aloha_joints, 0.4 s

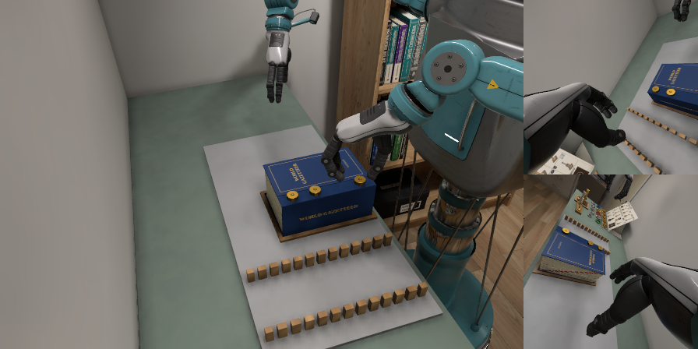R joints 116 62 -111 108 111 -49 -21, 469 -221 242, 0 0 -100, 50 86 0, 92, tips 15 -7 124, 21 100 125, 4 100 125. L joints 113 62 -92 115 85 -66 31, 483 228 311, 0 0 -100, -90 43 0, 35, tips 16 -22 124, 24 -72 126, 7 -72 125. Torso joints 359. Base. Camera 756 698 748, -18 -75 -64, -96 28 -5
[1.966, 1.081, -1.609, 2.009, 1.482, -1.152, 0.546, 0.37, 0.016, -0.022, 0.124, 0.024, -0.072, 0.126, 0.007, -0.072, 0.125, 2.022, 1.076, -1.937, 1.888, 1.934, -0.858, -0.359, 0.96, 0.015, -0.007, 0.124, 0.021, 0.100, 0.125, 0.004, 0.100, 0.125, 0.359, 0.000, 0.000, 0.000]

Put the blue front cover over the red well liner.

done
